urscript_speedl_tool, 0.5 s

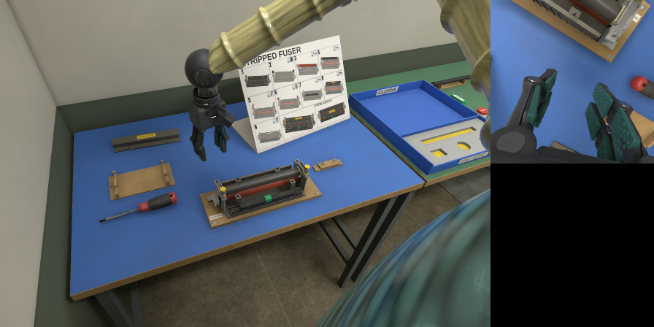R -81 552 638, 1 100 0, -82 1 -57, 52. Base. Camera 671, 2 69 72, 100 -3 0

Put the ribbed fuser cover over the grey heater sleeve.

speedl(in_tool([-0.213, 0.088, 0.023, 0.00, 0.01, 1.31]), a=5)
rq_move(137)
set_base([0.000, 0.000, 0.000])
